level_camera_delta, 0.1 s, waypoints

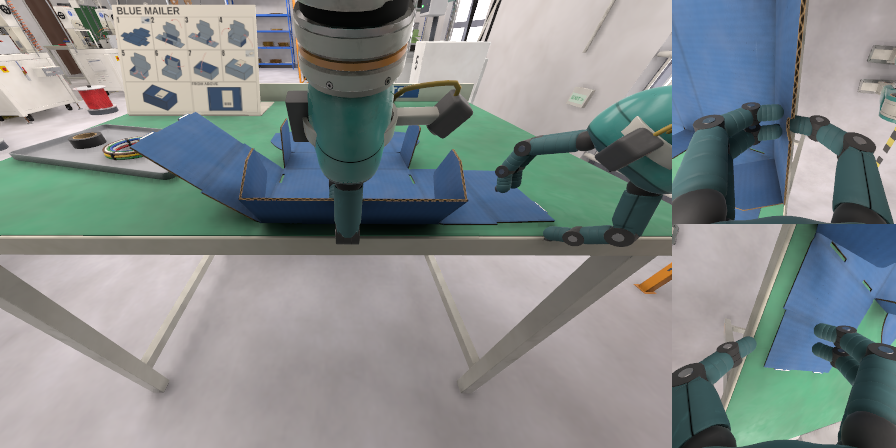R 249 170 235, -21 90 38, -44 -43 79, 60, tips 0 -39 138, 12 39 140, -12 39 140. L 12 155 209, 2 95 32, -2 32 -95, 4, tips 0 12 130, 12 -9 131, -12 -9 131. Base. Head 0 40. Camera 196, 0 64 77, 100 0 0

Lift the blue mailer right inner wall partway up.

R500501500500500500505t500495501i500500499m500500500 L500500500499500500497t500497498i500504498m500504498 B500500500 E501500
